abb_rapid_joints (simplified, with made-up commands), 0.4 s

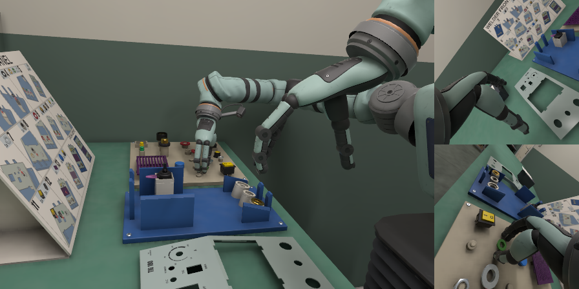R joints 67 80 -41 95 133 -77 -21, 575 -285 12, 0 0 -100, 38 93 0, 32, tips 12 17 105, 20 62 105, 5 61 105. L joints 136 75 -85 123 115 -96 108, 515 138 182, -1 0 -100, -100 -1 1, 81, tips 13 10 103, 18 -89 104, 3 -90 105. Torso joints 100. Base. Camera 661 447 294, -15 -94 -29, -99 13 7
T_ROB_R: MoveAbsJ [67.4,80.3,-41.1,94.9,133.0,-76.7,-20.9], v10, fine, tool0;
T_ROB_R: g_MoveTo 32.2;
T_ROB_R: Set_thumb [12.4,16.8,104.6];
T_ROB_R: Set_index [19.8,61.7,105.3];
T_ROB_R: Set_middle [5.4,61.4,105.4];
T_ROB_L: MoveAbsJ [135.7,75.3,-85.5,122.9,115.2,-96.3,108.2], v10, fine, tool0;
T_ROB_L: g_MoveTo 80.6;
T_ROB_L: Set_thumb [12.7,10.3,103.3];
T_ROB_L: Set_index [17.8,-89.0,104.3];
T_ROB_L: Set_middle [3.4,-89.5,105.2];
Set_torso [99.6];
Set_base [0.0,0.0,0.0];

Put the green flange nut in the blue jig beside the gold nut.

T_ROB_R: MoveAbsJ [67.4,80.2,-41.1,94.8,133.0,-76.7,-21.0], v10, fine, tool0;
T_ROB_R: g_MoveTo 17.9;
T_ROB_R: Set_thumb [12.6,24.5,104.7];
T_ROB_R: Set_index [19.8,53.6,105.3];
T_ROB_R: Set_middle [5.4,53.3,105.4];
T_ROB_L: MoveAbsJ [135.7,75.3,-85.5,122.8,115.2,-96.3,108.1], v10, fine, tool0;
